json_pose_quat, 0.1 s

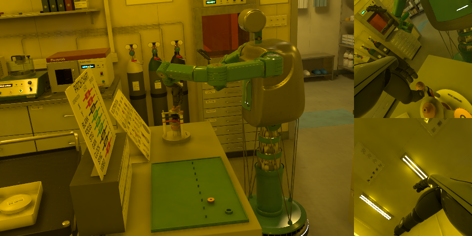R 376 -251 347, 93 0 36, -36 0 93, 96, tips 15 -12 123, 21 106 124, 4 106 125. L 521 88 188, 0 0 -100, 37 93 0, 34, tips 17 -22 124, 24 -71 126, 5 -72 125. Base. Camera 594 1918 702, -3 -95 -31, -100 6 -8
{"right": {"position": [0.376, -0.251, 0.347], "rotation": [0.584, 0.399, 0.399, 0.584], "gripper": 0.096, "thumb": [0.015, -0.012, 0.123], "index": [0.021, 0.106, 0.124], "middle": [0.004, 0.106, 0.125]}, "left": {"position": [0.521, 0.088, 0.188], "rotation": [0.002, -0.190, -0.982, -0.001], "gripper": 0.034, "thumb": [0.017, -0.022, 0.124], "index": [0.024, -0.071, 0.126], "middle": [0.005, -0.072, 0.125]}, "base": [0.000, 0.000, 0.000]}

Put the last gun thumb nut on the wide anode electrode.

{"right": {"position": [0.377, -0.251, 0.347]}, "left": {"position": [0.526, 0.096, 0.200], "rotation": [0.002, -0.121, -0.993, -0.001], "gripper": 0.033, "thumb": [0.015, -0.023, 0.124], "middle": [0.006, -0.071, 0.125]}}
